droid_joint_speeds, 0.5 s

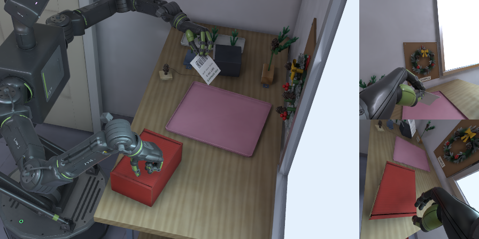R joints 81 50 -39 76 84 -103 -24, 525 -346 974, -7 -10 -99, 69 72 -12, 21, tips 15 29 124, 23 65 126, 7 64 126, -10 40 66, -22 39 60. L joints 91 61 -75 98 92 -25 34, 598 181 1037, 36 -68 -64, -83 8 -55, 0, tips 15 -42 124, 24 -51 125, 6 -61 125, -10 -42 58, -21 -41 53. Torso joints 255. Base. Camera 755 -1199 2051, -11 71 -70, 98 20 5

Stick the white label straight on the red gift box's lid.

[0.00, 0.00, 0.00, 0.00, 0.00, 0.00, 0.00, 0.78, 0.000, 0.000, 0.000, 0.000, 0.000, 0.000, 0.000, 0.000, 0.000, 0.000, 0.000, 0.000, 0.000, 0.000, 0.000, -0.18, -0.43, 0.18, 0.32, -1.44, -0.31, 1.56, 1.00, 0.000, -0.008, -0.002, -0.002, 0.006, -0.002, 0.000, 0.005, -0.002, 0.000, -0.002, -0.003, -0.001, -0.002, -0.002, 0.000, 0.000, 0.000, 0.000]
